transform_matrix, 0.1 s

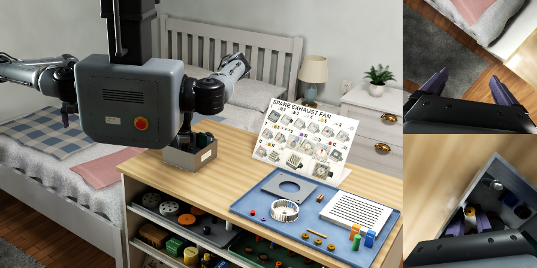R 411 -64 39, -4 2 -100, 92 39 -3, 27. L 331 401 181, 1 0 -100, 0 -100 0, 94. Base. Camera -1273 -488 1004, 88 18 -44, 20 -98 2
right matrix: -0.385 0.922 -0.037 0.411 0.922 0.386 0.019 -0.064 0.031 -0.027 -0.999 0.039; gripper: 0.027
left matrix: 1.000 -0.003 0.007 0.331 -0.003 -1.000 0.000 0.401 0.007 0.000 -1.000 0.181; gripper: 0.094
base: 0.000 0.000 0.000

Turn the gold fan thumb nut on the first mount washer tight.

right matrix: -0.384 0.923 -0.037 0.410 0.923 0.385 0.018 -0.064 0.031 -0.027 -0.999 0.039; gripper: 0.000
